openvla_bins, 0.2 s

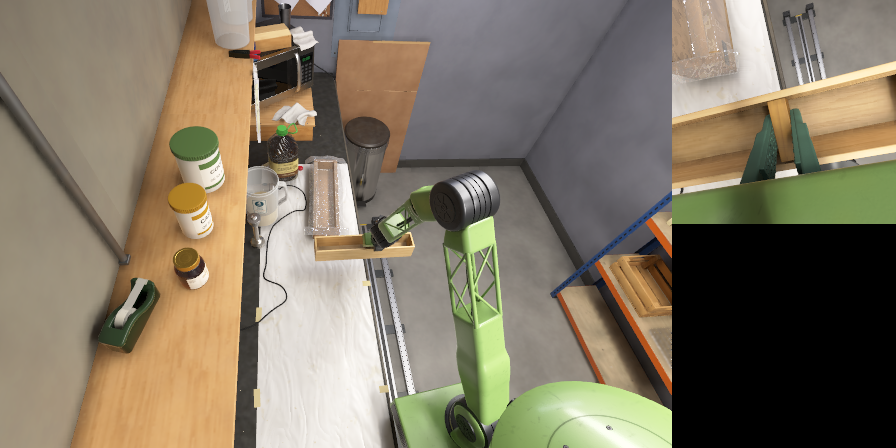R 148 83 1573, -12 21 97, 99 -4 13, 17. Base. Camera 1443, 8 -60 -80

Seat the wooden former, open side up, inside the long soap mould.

128 128 128 128 128 128 3 150 125 124
